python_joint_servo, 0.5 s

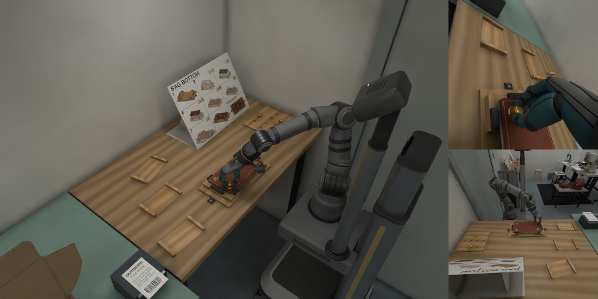R joints 68 23 120 117 -35 41 24, 359 271 60, 0 0 -100, 73 69 0, 9, tips 11 28 104, 21 51 105, 5 49 105. Torso joints 342. Base. Camera -179 1008 1006, 46 -60 -65, -79 -62 1
arm.servo_j([1.184, 0.410, 2.088, 2.036, -0.618, 0.721, 0.412])
arm.gripper.move(0.009)
arm.move_thumb(0.011, 0.028, 0.104)
arm.move_index(0.021, 0.051, 0.105)
arm.move_middle(0.005, 0.049, 0.105)
torso.move(0.342)
base.move(0.000, 0.000, 0.000)

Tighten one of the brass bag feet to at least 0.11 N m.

arm.servo_j([1.252, -0.145, 2.176, 1.774, -0.553, 1.203, 1.557])
arm.gripper.move(0.000)
arm.move_thumb(0.015, 0.042, 0.099)
arm.move_index(0.019, 0.045, 0.104)
arm.move_middle(0.005, 0.042, 0.102)
torso.move(0.343)
